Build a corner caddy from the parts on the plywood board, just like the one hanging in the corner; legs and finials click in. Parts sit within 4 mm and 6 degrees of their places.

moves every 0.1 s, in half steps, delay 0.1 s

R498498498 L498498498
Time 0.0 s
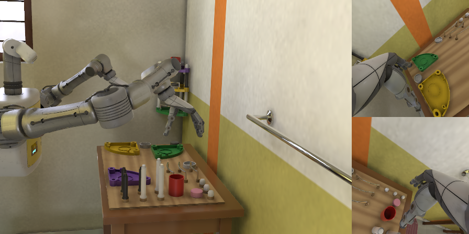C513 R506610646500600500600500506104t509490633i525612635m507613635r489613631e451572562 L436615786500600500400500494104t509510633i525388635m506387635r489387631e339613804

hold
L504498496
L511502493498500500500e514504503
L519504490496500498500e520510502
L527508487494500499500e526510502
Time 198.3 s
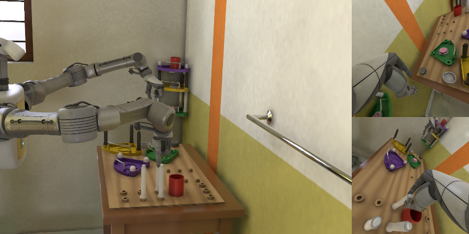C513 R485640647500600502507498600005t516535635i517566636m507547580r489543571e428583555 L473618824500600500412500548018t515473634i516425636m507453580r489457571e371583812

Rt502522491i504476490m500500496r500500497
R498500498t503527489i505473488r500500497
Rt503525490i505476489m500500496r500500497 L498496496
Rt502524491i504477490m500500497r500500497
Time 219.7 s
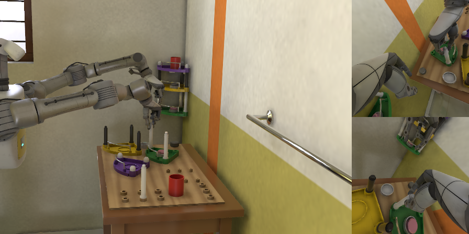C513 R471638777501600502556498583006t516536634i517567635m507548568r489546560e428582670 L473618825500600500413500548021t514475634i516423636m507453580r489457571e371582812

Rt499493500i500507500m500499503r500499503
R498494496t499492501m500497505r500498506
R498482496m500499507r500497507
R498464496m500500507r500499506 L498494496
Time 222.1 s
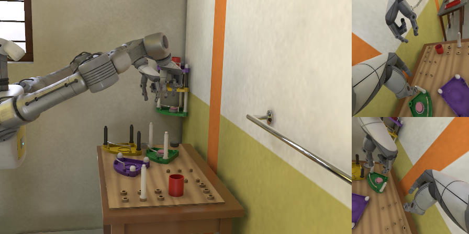C513 R494583691501600501560499580017t515527634i517575635m507547580r489543571e435552594 L472595725501600500414501551021t514475634i516423636m507453580r489457571e388567797

R531494366498504502500e483518427 L497500360
R532492368e482516433 L497498360498502498500
R532492368e480516440 L495498360
R532492370498502500500e481516448 L495500362498502498500
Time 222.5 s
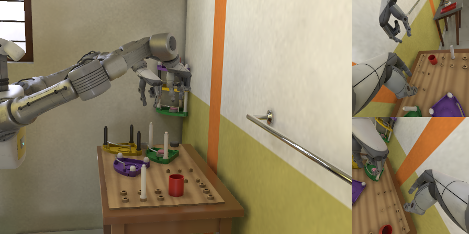C513 R501581664500600501561499579017t515527634i517575635m507547580r489543571e431555577 L473595696501600500415500553021t514475634i516423636m507453580r489457571e401564782

R532494370e484516455 L495502364498502498500
R532492372e484514461 L497504364
R532494372e487514469 L497510366500502498500
R530500377498502500500e490514475 L495520368
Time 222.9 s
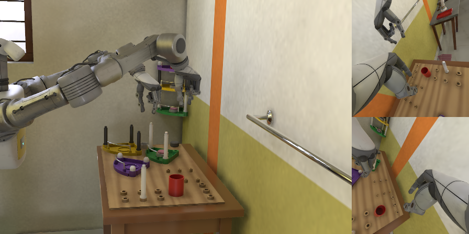C513 R508580636500600501562499579017t515527634i517575635m507547580r489543571e427558566 L472595667501600500416501554021t514475634i516423636m507453580r489457571e412561761

R524514393 L496536372498502498500
R518526418498502500500 L497554382
R511534451 L497582400498502498500
R504532480 L497598422
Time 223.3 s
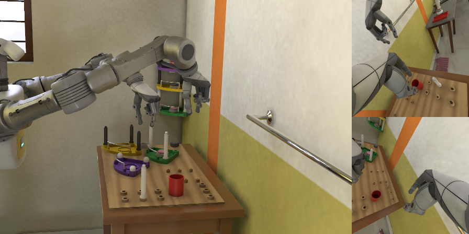C513 R514583613500600501562499578017t515527634i517575635m507547580r489543571e424561560 L472603640501600500416501555021t514475634i516423636m507453580r489457571e419563738

R498518498 L497604452e520562458
L498598476e514556481
R496496502 L497574494e511548493
L498548500e508538497
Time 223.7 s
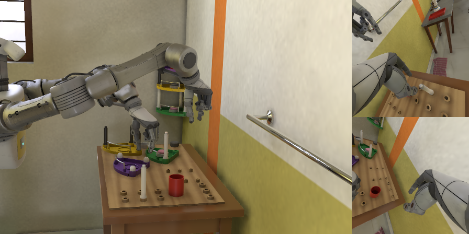C513 R515588610500600500563500578017t515527634i517575635m507547580r489543571e424563558 L472623628501600500417501555021t514475634i516423636m507453580r489457571e423574728

L498522502e504522500
L498508502e502510498
hold
hold
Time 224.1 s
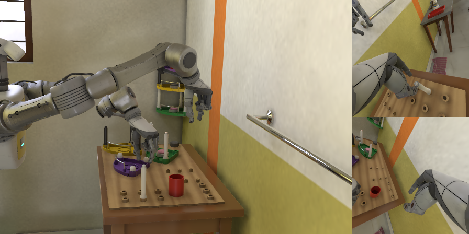C513 R515588610500600500563500578017t515527634i517575635m507547580r489543571e424563558 L472630627501600499417502555021t514475634i516423636m507453580r489457571e424579728

hold
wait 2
R496498504 L498498504
R497498508 L497498506
hold
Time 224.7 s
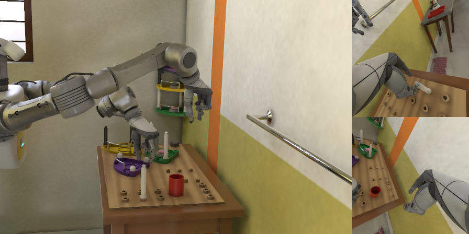C513 R515588611500600500563500578017t515527634i517575635m507547580r489543571e424563558 L472630628501600499417502555021t514475634i516423636m507453580r489457571e424579729

hold
hold
L498520500t500497500i500502500
L496542500t501494500i500506500
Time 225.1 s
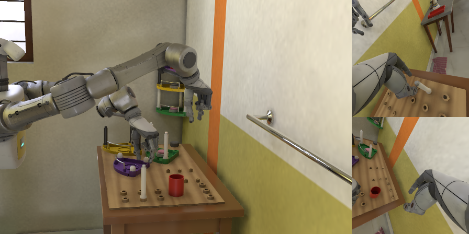C513 R515588611500600500563500578017t515527634i517575635m507547580r489543571e424563558 L472630628502600499417502555021t514475634i516423636m507453580r489457571e424579729

L496548500t501491500i500509500
L498536500t502490500i501511500
L498520500t501496500i501506500
L496510502t501496500i501506500
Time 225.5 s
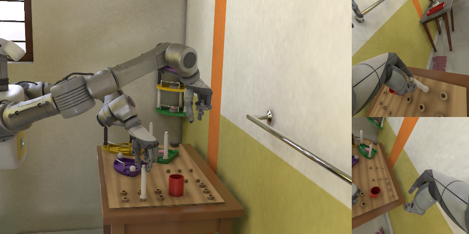C513 R515588611500600500563500578017t515527634i517575635m507547580r489543571e424563558 L472639628501600499417502555006t516465635i517434636m507453580r489457571e425584729

L496502502t501494498i501508498
Lt502483494i503517493m500500497r500500497
Lt502478492i503521491
Lt502480492i503519492m500500496r500500497
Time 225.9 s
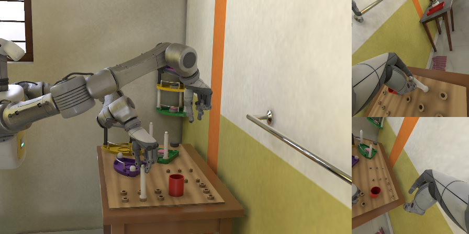C513 R515588611500600500563500578017t515527634i517575635m507547580r489543571e424563558 L472640628501600499417502555003t516464634i518436635m507453578r489457569e425585729

Lt502477491i504522491m500500497r500500497
Lt502476491i504524490m500500497r500500497
Lt503475490i503525489m500500497r500500497
L498494502t503475490i498525488m500500497r500499497
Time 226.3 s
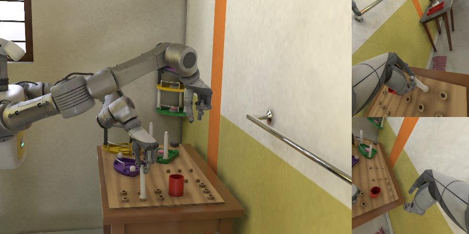C513 R515588611500600500563500578017t515527634i517575635m507547580r489543571e424563558 L472640628502600499417502555002t516463634i525437636m507453574r489457565e425585729

L498492500t503474490m500500497r500499497
L496488500t504473489m500500497r500499497
L496488500500502500500t504473489m500500497r500499498
L498486502t504473489m500499498
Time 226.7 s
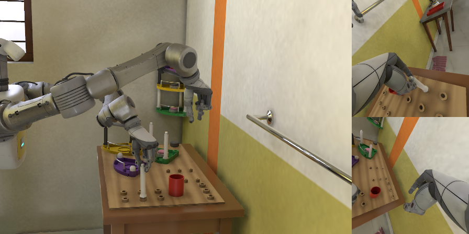C513 R515588611500600500563500578017t515527634i517575635m507547580r489543571e424563558 L472639627501600499417502555002t516463634i519437635m507453570r489455562e425585729

L498484502t504473489m500499498r500498499
L498480502t504473489m500499499
L498474502t504473489i503526488
L498466504t504473489
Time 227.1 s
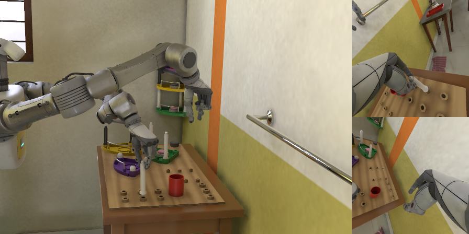C513 R515588611500600500563500578017t515527634i517575635m507547580r489543571e424563558 L472636628501600499417502556003t516463634i519437635m507452568r489453560e425583729

L499448512t504472488i503527487e494466505
L502430526
L509414551
L514408579
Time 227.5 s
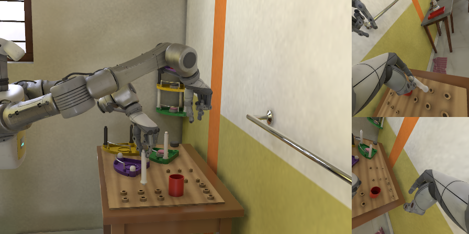C513 R515588611500600500563500578017t515527634i517575635m507547580r489543571e424563558 L473624631502600499417502556003t516463634i519437635m507452568r489453560e424577731

L520420603
L523436618e476472587
L526456626e474484589
L526464630e472494589
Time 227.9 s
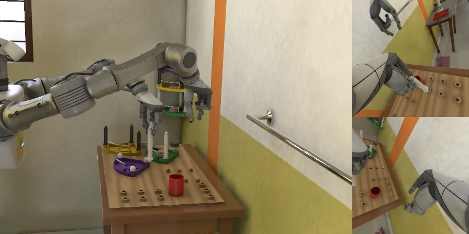C513 R515588611500600500563500578017t515527634i517575635m507547580r489543571e424563558 L477610652502600499417502556003t516463634i519437635m507452568r489453560e420569747

L527472632e470500585
L527476632e468504581
L526476630e467504573
L527474632e466504567
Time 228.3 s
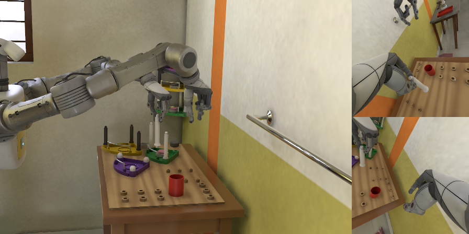C513 R515588611500600500563500578017t515527634i517575635m507547580r489543571e424563558 L483604679502600499417502556003t516463634i519437635m507452568r489453560e413568765

L527474632e465502560
L526476630t506473489i504526488
L526478630
L526480630
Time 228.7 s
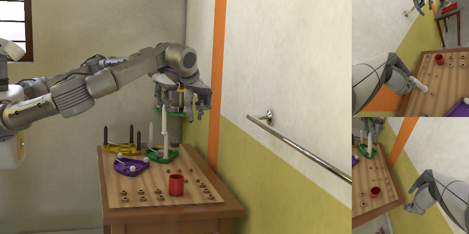C513 R515588611500600500563500578017t515527634i517575635m507547580r489543571e424563558 L489599706501600499417502556003t516463634i517437635m507452568r489453560e405568779

L527484632
L527492634t506474489i505525489
L526506630e484514524
L526522628e490518519
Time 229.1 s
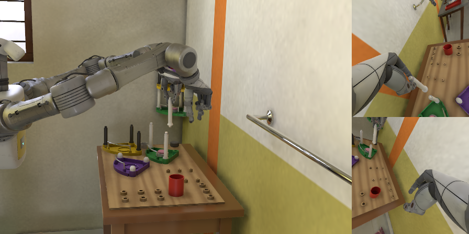C513 R515588611500600500563500578017t515527634i517575635m507547580r489543571e424563558 L495597734501600499417502556003t516463634i517437635m507452568r489453560e399571788

L523542620e496528516
L523564610
L518588589
L513604569
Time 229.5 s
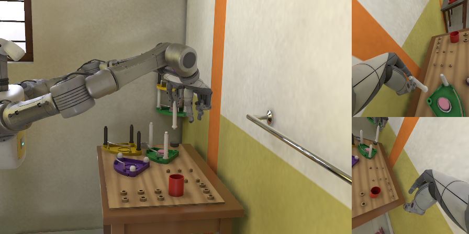C513 R515588611500600500563500578017t515527634i517575635m507547580r489543571e424563558 L500608758501600499417502556003t516463634i517437635m507452568r489453560e397576792

L506606542
L502594522e499546508
L499568506
L496544502
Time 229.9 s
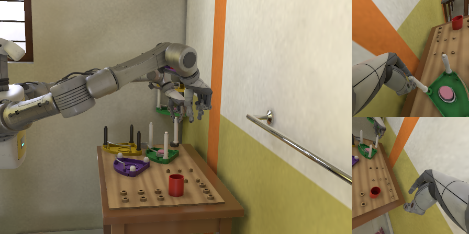C513 R515588611500600500563500578017t515527634i517575635m507547580r489543571e424563558 L502629766501600499417501556003t516463634i517437635m507452568r489453560e396587796

L498520500
L498508500
hold
hold
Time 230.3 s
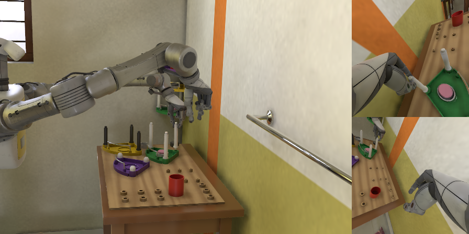C513 R515588611500600500563500578017t515527634i517575635m507547580r489543571e424563558 L502633766501600499417502556003t516463634i517437635m507452568r489453560e395590797

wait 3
L496496498
hold
L498498498
hold
hold
L500498502496500500500
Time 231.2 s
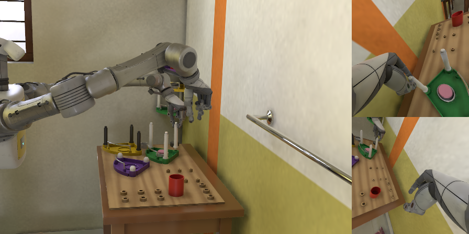C513 R515588611500600500563500578017t515527634i517575635m507547580r489543571e424563558 L502633765501600499417502556003t516463634i517437635m507452568r489453560e395590797

L500498504492500503500
L500502504
L500506502
L498508500
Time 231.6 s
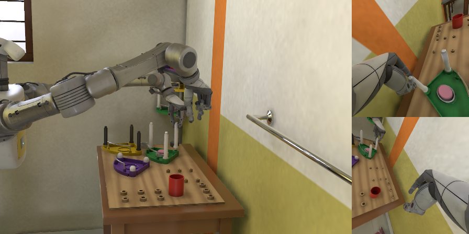C513 R515588611500600500563500578017t515527634i517575635m507547580r489543571e424563558 L503634766500600496417502556003t516463634i517437635m507452568r489453560e396591796

L496506498
L496504498
L498504500
L498504500
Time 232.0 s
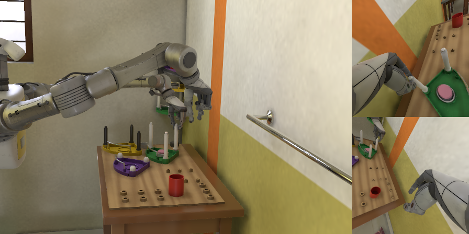C513 R515588611500600500563500578017t515527634i517575635m507547580r489543571e424563558 L503635766500600496417502556003t516463634i517437635m507452568r489453560e396592796

hold
hold
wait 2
L498502500
L498508502498500500500
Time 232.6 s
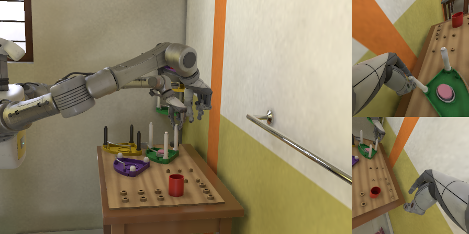C513 R515588611500600500563500578017t515527634i517575635m507547580r489543571e424563558 L503636766500600496417502556003t516463634i517437635m507452568r489453560e396592796

L498512500
L498514500
L496516500
L496522500
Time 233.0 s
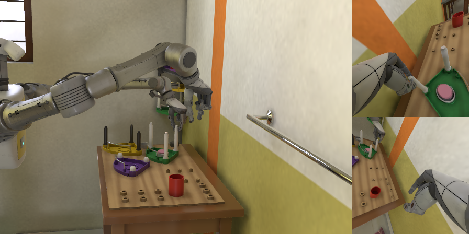C513 R515588611500600500563500578017t515527634i517575635m507547580r489543571e424563558 L503637766500600495417503556003t516463633i517437635m507452568r489453560e396593796

L498522500i505527488
Lt505473489i506528487
Lt503471488i506529486
Lt503471487i506530485
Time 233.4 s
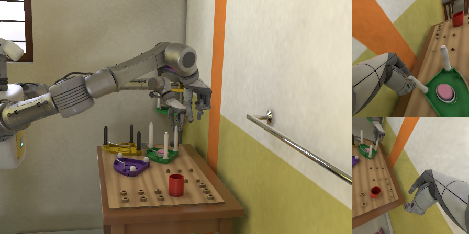C513 R515588611500600500563500578017t515527634i517575635m507547580r489543571e424563558 L503638766501600495417503556002t516463633i517437635m507452568r489453560e396594796

Lt502477491i504523490
L496508500t500492498i501508498
L496498500t500501500i498500500
L494496499i496499500
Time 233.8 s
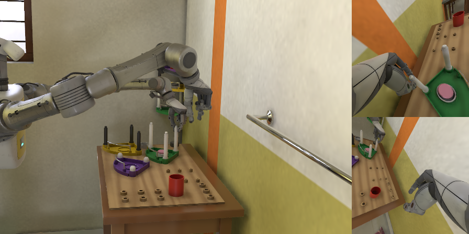C513 R515588611500600500563500578017t515527634i517575635m507547580r489543571e424563558 L503638766500600495417503556003t516464633i519437635m507452568r489453560e396594796

Lt500501500i499499500
L496496498i499499500
Lt500502500i499497500
Lt499507500i499493499m500501503r500501503
